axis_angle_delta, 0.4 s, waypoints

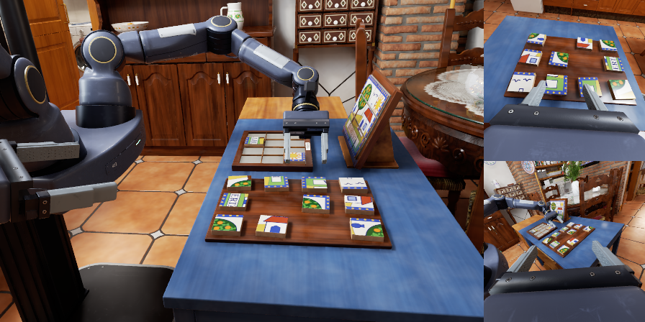R 323 -416 242, 64 74 -23, 73 -67 -14, 110. L 611 11 70, 0 -79 -61, -100 1 0, 74. Base. Camera 577 -807 435, -13 90 -41, 99 12 -5

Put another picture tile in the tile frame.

right position: -0.1 0.0 0.0; rotation: -0.38 -0.85 0.36 0.1
left position: 1.7 -2.8 -1.3; rotation: -0.72 -0.34 0.60 0.4
base: 0.0 0.0 0.0
